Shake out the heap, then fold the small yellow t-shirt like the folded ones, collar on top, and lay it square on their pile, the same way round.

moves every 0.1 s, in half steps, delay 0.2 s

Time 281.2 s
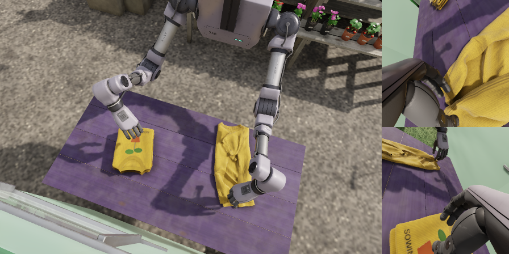C566 R441746358505600496565493424036t515521624i523573625m505572625r487573622l466574610e451743436 L557770288513597479599488505041t515481624i523425625m505425625r487425622l466424610e584731375

L536460513
L540466513502492505500
L542472513502486510500
L547478513502482512500
L547478511502482512500
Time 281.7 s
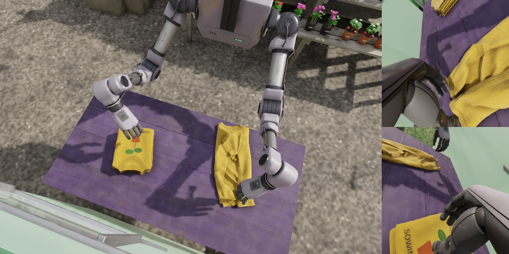C566 R441746357505600496565493424036t515521624i523573625m505572625r487573622l466574610e451743436 L565759291512597479599489507041t515481624i523425625m505425625r487425622l466424610e590733375

L547480511502482512500
L550480510501482513500
L549484512501482513500
L549486512502484512500
L550488510502484512500
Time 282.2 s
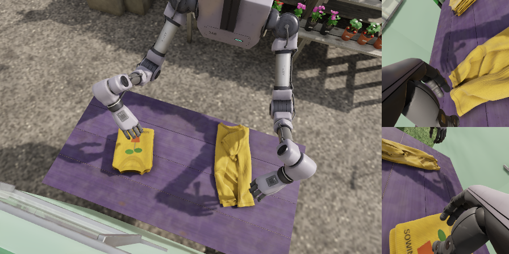C566 R441746357505600496565493424036t515521624i523573625m505572625r487573622l466574610e451743436 L577754294505598482597499523041t515481624i523425625m505425625r487425622l466424610e605737379

L548492509502486512500
L544494510502486510500
L542496509501488509500
L538498507501488507500
L533500505501490507500
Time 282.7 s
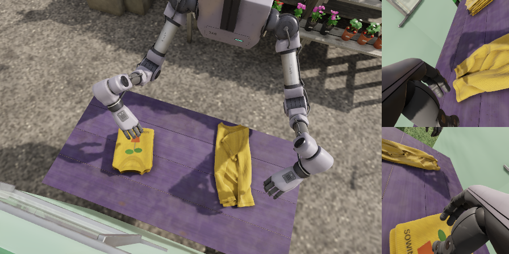C566 R441746357505600496565493424036t515521624i523573625m505572625r487573622l466574610e451743436 L589751297498599483593508536041t515481624i523425625m505425625r487425622l466424610e622738384

L521500502
hold
hold
hold
hold
